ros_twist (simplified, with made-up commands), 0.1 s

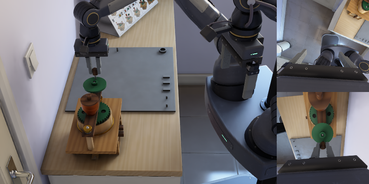R 558 -241 248, 0 0 -100, 96 -28 0, 19. L 268 220 493, 0 0 -100, 0 -100 0, 110. Base. Camera 653 864 1070, -17 -74 -65, -97 25 -4

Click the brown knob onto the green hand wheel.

right_twist: {linear: {x: 0.000, y: 0.000, z: -0.024}, angular: {x: 0.00, y: 0.00, z: 0.00}}
right_gripper: {position: 0.000}
left_twist: {linear: {x: 0.000, y: 0.000, z: 0.000}, angular: {x: 0.00, y: 0.00, z: 0.00}}
left_gripper: {position: 0.110}
cmd_vel: {linear: {x: 0.000, y: 0.000}, angular: {z: 0.00}}
